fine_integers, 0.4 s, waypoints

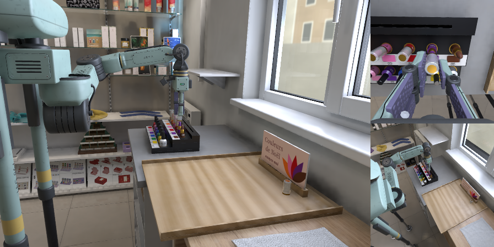R 610 321 156, 0 0 -100, 1 -100 0, 19. Base. Camera 390 -801 402, 21 95 -25, 98 -21 2
60983,32114,15635,31408,151,1,1890,0,0,0

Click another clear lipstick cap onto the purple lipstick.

60985,32134,14548,31400,149,2,1008,-5,-5,0
